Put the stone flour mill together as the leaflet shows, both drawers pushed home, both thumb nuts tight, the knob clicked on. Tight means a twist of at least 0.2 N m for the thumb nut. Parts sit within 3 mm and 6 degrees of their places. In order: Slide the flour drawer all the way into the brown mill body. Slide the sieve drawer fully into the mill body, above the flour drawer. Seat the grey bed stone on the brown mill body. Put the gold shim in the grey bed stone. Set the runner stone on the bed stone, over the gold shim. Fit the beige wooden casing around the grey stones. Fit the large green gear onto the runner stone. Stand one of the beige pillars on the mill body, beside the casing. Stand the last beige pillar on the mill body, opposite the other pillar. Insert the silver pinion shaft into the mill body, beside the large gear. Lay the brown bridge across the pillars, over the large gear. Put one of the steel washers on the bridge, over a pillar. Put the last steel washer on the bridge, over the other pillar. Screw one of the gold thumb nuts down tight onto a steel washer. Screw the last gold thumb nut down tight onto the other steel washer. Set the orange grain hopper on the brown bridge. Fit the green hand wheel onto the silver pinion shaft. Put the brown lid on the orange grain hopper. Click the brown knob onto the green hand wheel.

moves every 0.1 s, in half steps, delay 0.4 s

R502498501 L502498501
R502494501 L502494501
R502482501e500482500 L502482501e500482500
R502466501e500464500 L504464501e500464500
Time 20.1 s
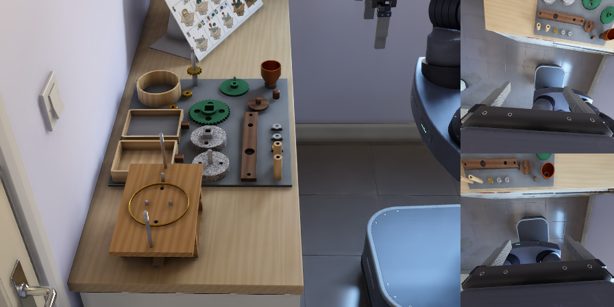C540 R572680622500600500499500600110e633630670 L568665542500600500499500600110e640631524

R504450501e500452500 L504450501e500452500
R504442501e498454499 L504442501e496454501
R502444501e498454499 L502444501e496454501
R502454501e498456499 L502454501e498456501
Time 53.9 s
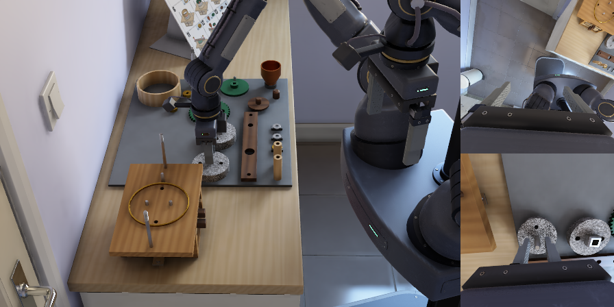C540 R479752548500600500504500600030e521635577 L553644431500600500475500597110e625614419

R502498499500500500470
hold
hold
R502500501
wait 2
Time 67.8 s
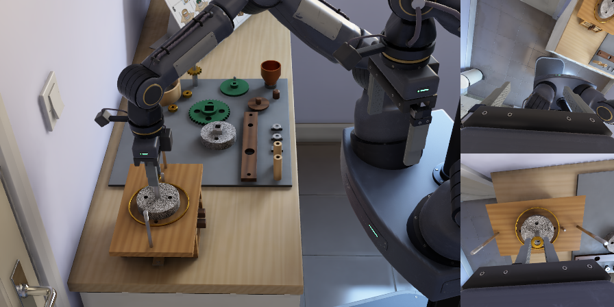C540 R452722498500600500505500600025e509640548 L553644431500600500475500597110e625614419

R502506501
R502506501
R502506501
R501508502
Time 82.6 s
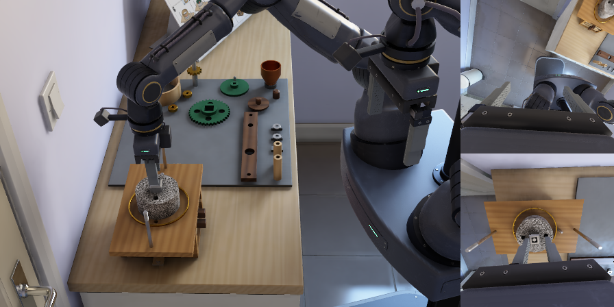C540 R452721502500600500499500600032e509641550 L553644431500600500475500597110e625614419

R476512610500502500500e501512552
R478516608e502516551
R482520609500502500500e502516549
R485522612
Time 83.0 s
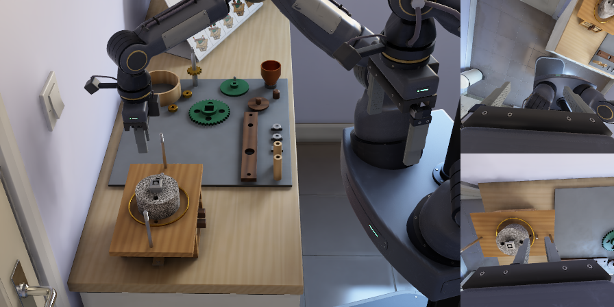C540 R445716521500600500500500600023e511639558 L553644431500600500475500597110e625614419

R488524609500502500500
R491528606
R493530607502502501500
R495530609
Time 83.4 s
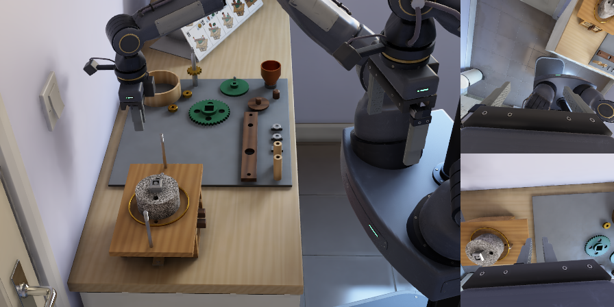C540 R440720543501600500501500600021e512642568 L553643431500600500475500597110e625614419

R498530606499502502500
R501534609
R504536606500502500500
R504536604e501542540
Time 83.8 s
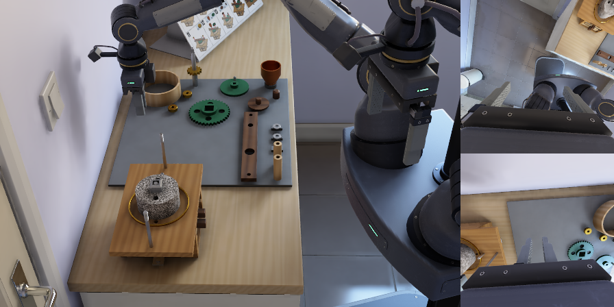C540 R438725563501600500502500600021e512645577 L553643431500600500475500597110e625614419

R506538604
R506540604502502501500
R506540598
R506540592
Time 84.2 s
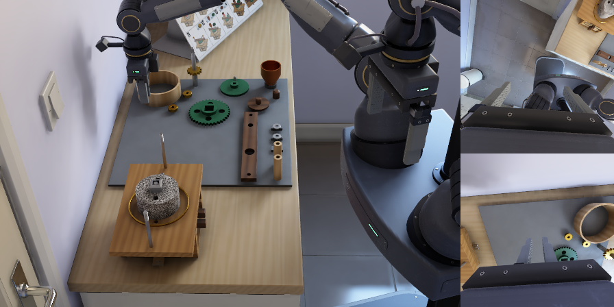C540 R438733587500600500503500600021e513651585 L553643432500600500475500597110e625614419

R506534571
R503526551
R501514525
R502504509
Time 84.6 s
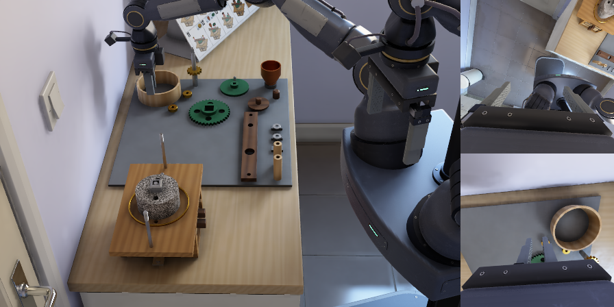C540 R439740606501600500504500600021e513660592 L553643432500600500475500597110e625614419

hold
hold
hold
hold
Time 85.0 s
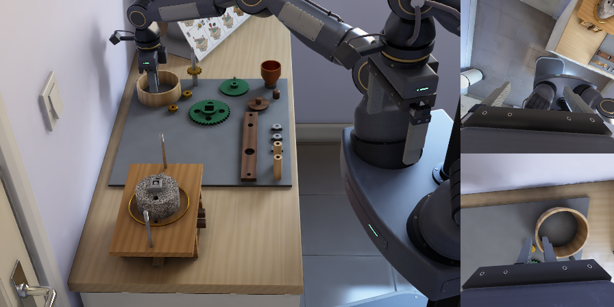C540 R439747617501600500504500600021e512668595 L553643432500600500475500597110e625614419

hold
R501496496
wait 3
R503514497
R505528497499502502500
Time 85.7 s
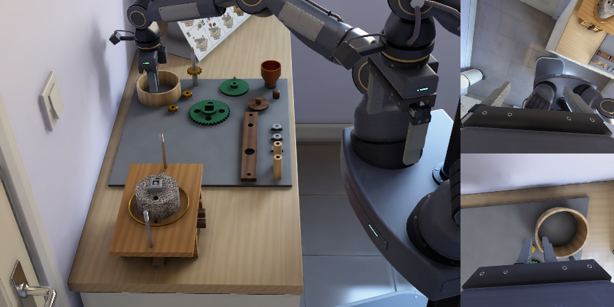C540 R439747617500600500504500600021e512668595 L553643432500600500475500597110e625614419

R505532497
R502524499
R502512499
R502504501500500500500
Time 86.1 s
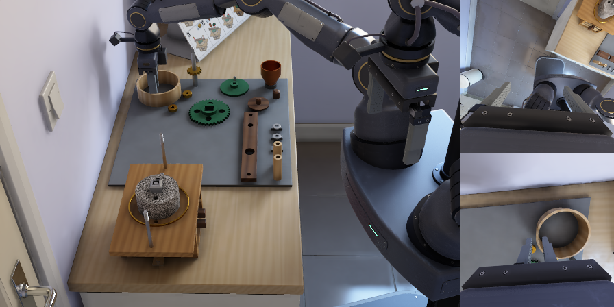C540 R439748617500600500504500600021e511668595 L553643432500600500475500597110e625614419

hold
R502498499
R503496497500500500479
hold
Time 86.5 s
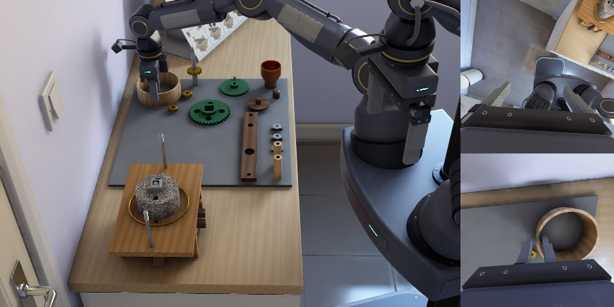C540 R439753617500600500505500600021e511671595 L553643432500600500475500597110e625614419

hold
hold
hold
hold
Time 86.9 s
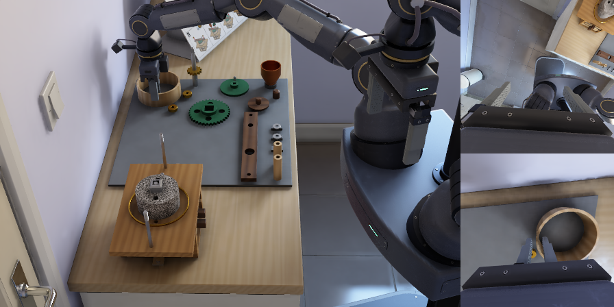C540 R439753617500600500505500600021e511671595 L553643432500600500475500597110e625614419

R502496501
R502490501
R501478496
R504454480
R506434458
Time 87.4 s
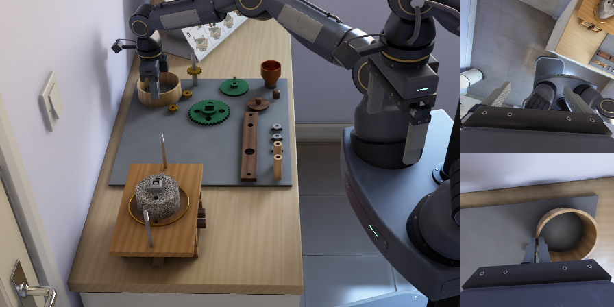C540 R439753617500600500505500600005e511671595 L553643432500600500475500597110e625614419

R510422432
R511420414e520428481
R511424401
R511430399
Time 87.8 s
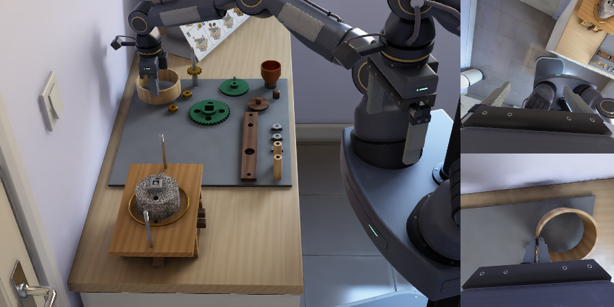C540 R439749615500600500505500600005e512667595 L553643432500600500475500597110e625614419

R511434393
R513438393
R513444393
R512446391
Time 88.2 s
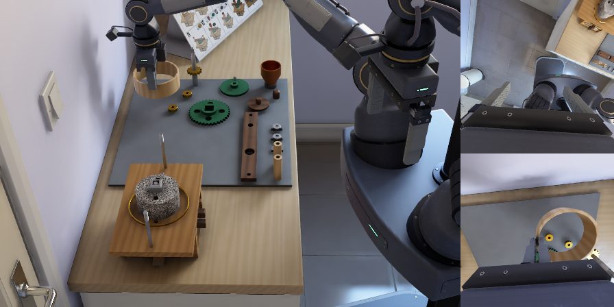C540 R441733600500600500505500600005e516653591 L553643432500600500475500597110e625614419

R512446389
R512448389
R513452387e498482464
R514454385
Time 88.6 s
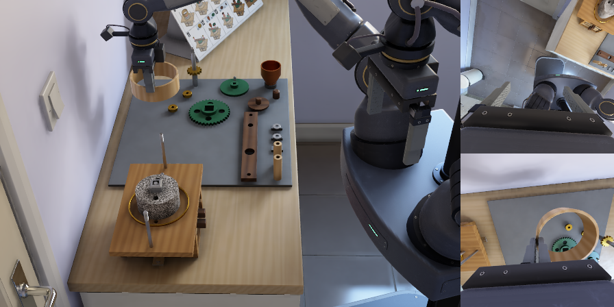C540 R443721578500600500505500600005e519642583 L553643432500600500475500597110e625614419

R513458387
R514460385
R512466384
R512468384
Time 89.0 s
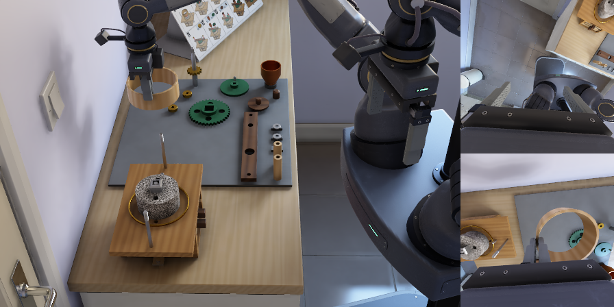C540 R445711555500600500505500600005e519636575 L553643431500600500475500597110e625614419

R513472381
R515480381
R515490379
R513500381e476522432
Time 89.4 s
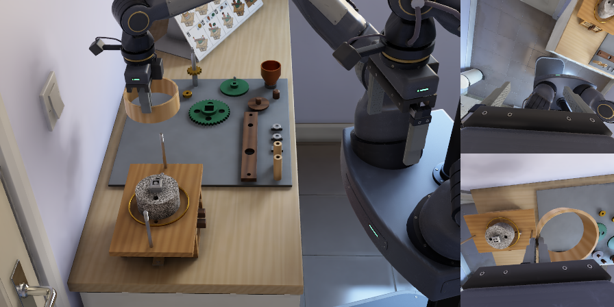C540 R447703531500600500505500600005e517634565 L553643431500600500475500597110e625614419

R513522387
R513544395
R508566423
R505576456
